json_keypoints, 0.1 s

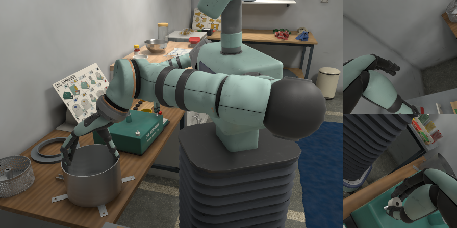R 180 -487 874, 1 1 -100, 26 96 1, 13, tips 13 25 104, 20 49 105, 5 52 105. L 460 289 1145, 0 0 -100, -100 8 0, 81, tips 13 10 103, 18 -89 104, 3 -90 105. Base. Camera 411 844 1501, -20 -88 -43, -97 23 -1
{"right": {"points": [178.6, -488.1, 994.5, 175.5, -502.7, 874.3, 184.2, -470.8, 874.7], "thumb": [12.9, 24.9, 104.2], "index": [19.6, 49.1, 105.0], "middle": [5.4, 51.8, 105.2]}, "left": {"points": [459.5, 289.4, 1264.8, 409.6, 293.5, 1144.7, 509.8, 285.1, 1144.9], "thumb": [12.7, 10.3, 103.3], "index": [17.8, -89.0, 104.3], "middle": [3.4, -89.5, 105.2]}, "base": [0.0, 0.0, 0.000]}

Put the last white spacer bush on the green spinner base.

{"right": {"points": [178.5, -488.0, 988.9, 177.1, -496.6, 868.8, 182.5, -476.8, 869.1], "thumb": [11.9, 37.9, 100.2], "index": [18.9, 44.5, 103.0], "middle": [4.6, 41.9, 100.3]}, "left": {"points": [459.5, 289.2, 1264.8, 409.7, 293.3, 1144.7, 509.9, 284.9, 1144.9]}, "base": [0.1, 0.1, 0.000]}
